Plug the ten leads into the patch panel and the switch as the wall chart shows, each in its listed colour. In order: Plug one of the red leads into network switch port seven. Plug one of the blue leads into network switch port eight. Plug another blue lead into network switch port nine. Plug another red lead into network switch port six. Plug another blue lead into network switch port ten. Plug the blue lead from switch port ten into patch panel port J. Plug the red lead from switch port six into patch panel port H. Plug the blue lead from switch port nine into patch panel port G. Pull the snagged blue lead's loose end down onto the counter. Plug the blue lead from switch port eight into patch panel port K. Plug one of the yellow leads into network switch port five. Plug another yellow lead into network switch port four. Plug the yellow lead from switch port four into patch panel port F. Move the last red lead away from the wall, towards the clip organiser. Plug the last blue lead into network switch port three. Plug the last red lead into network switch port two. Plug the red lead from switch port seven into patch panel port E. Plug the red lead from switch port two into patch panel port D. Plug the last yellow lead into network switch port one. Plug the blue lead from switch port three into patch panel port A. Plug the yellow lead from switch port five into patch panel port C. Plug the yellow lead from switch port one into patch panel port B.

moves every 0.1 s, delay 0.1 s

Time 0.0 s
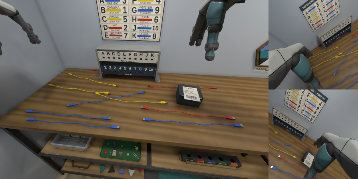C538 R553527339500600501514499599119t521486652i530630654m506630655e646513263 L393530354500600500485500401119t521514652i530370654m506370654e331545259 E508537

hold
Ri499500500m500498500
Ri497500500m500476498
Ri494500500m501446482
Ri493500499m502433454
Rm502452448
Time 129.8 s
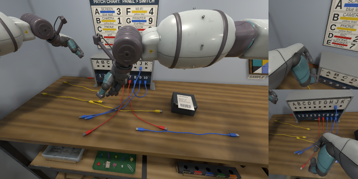C535 R466574340444578473525547584014t524534633i526582636m509554593e604514316 L416556421549584523542500409014t524466633i526418635m509446593e357518278 E495534

R487518486511484501500
R487518487511484502500
R488519487511484502500e498510503
R488519487510484502500
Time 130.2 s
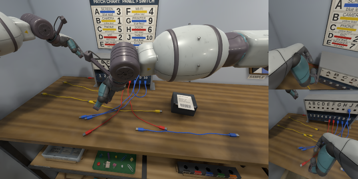C535 R461582335450582473504533594014t524534633i526582636m509554593e602518318 L416556421549584523542500409014t524466633i526418635m509446593e357518278 E495534

R488519486510484503500
R489519487510484504500
R489519487510483505500
R489519487510484506500
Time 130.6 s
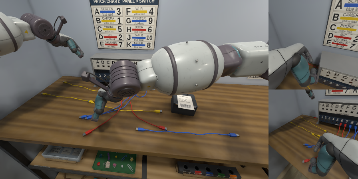C535 R456590329453584474481519596014t524534633i526582636m509554593e602524319 L416555421549584523542500409014t524466633i526418635m509446593e357518278 E495534

R488520487510484506500
R489522488509485506500e503523501
R491524490507487506500e503523500
R495524493504491504500
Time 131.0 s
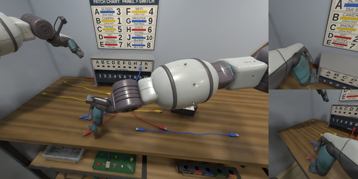C535 R451598325453585475458504591014t524534633i526582636m509554593e602533320 L416556421549584523542500409014t524466633i526418635m509446593e357518278 E495534

R498523497502496502500
R499514499
hold
R500500500
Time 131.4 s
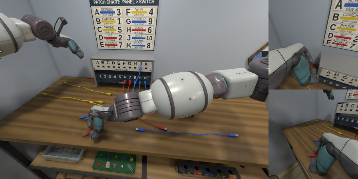C535 R450606323452584475453500588014t524534633i526582636m509554593e602541320 L416557421549584523542500409014t524466633i526418635m509446593e357518278 E495534

hold
hold
hold
R496506505
R492512510500499500500
